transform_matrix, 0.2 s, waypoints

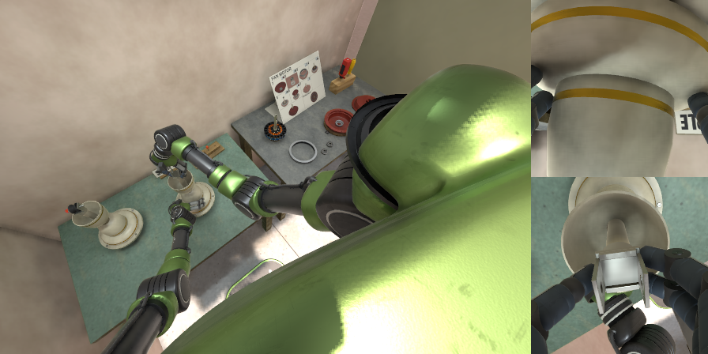R 654 -2 320, -1 -1 -100, -53 -85 2, 27, tips 0 -22 144, 12 22 146, -12 23 146. L 633 23 91, 46 -45 -76, 65 76 -5, 110, tips 0 64 146, 12 -66 146, -12 -60 148. Base. Camera 85 -40 1064, 38 -30 -87, -61 -79 0
right matrix: 0.845 -0.534 -0.015 0.654 -0.534 -0.845 -0.015 -0.002 -0.005 0.020 -1.000 0.320; gripper: 0.027; thumb: 0.000 -0.022 0.144; index: 0.012 0.022 0.146; middle: -0.012 0.023 0.146
left matrix: -0.604 0.650 0.461 0.633 0.472 0.758 -0.450 0.023 -0.642 -0.054 -0.765 0.091; gripper: 0.110; thumb: 0.000 0.064 0.146; index: 0.012 -0.066 0.146; middle: -0.012 -0.060 0.148
base: 0.000 0.000 0.000

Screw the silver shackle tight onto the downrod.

right matrix: 0.582 -0.813 -0.004 0.655 -0.813 -0.582 0.000 0.000 -0.003 0.003 -1.000 0.321; gripper: 0.012; thumb: 0.000 -0.010 0.141; index: 0.012 0.012 0.143; middle: -0.012 0.012 0.143
left matrix: -0.606 0.650 0.458 0.633 0.472 0.757 -0.451 0.023 -0.640 -0.058 -0.766 0.088; gripper: 0.095; thumb: 0.000 0.061 0.147; index: 0.012 -0.058 0.148
